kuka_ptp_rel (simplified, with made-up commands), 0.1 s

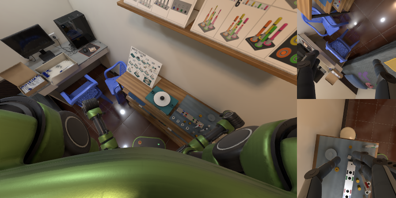R joints 52 -10 116 8 -63 142, 316 -554 206, -11 -28 -96, -93 37 0, 29, tips 0 -23 145, 12 22 147, -12 23 146. L joints 35 -18 124 -26 -106 -32, 326 461 215, 42 39 -82, -90 5 -44, 126, tips 0 75 145, 12 -74 147, -12 -74 147. Torso joints 816. Base. Camera 94 5 981, 44 4 -90, 8 -100 0

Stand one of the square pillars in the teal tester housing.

R: PTP_REL {A1 3.50, A2 1.50, A3 -3.20, A4 5.51, A5 -1.29, A6 0.54}
